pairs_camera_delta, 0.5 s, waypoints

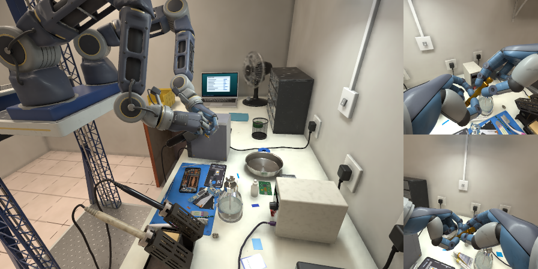R -3 -17 592, 39 33 86, 91 -4 -40, 2, tips 13 33 104, 20 49 105, 5 48 105, -9 35 47. L 13 5 622, -10 95 -29, -98 -3 21, 0, tips 16 -29 90, 18 -46 91, 6 -38 52, -9 -36 47. Camera 516, -6 -89 -45

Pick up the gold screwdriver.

R: position x=+0 y=+0 z=+0 grip=-2 thumb thumb_x=+0 thumb_y=+10 thumb_z=-4 index index_x=-1 index_y=-5 index_z=-2 middle middle_x=+0 middle_y=-6 middle_z=-3 ring ring_x=+0 ring_y=-3 ring_z=+2 | L: position x=+0 y=+0 z=+0 grip=-1 thumb thumb_x=-1 thumb_y=+0 thumb_z=+0 index index_x=+0 index_y=+1 index_z=+0 middle middle_x=+0 middle_y=+0 middle_z=+1 ring ring_x=+0 ring_y=+0 ring_z=+0
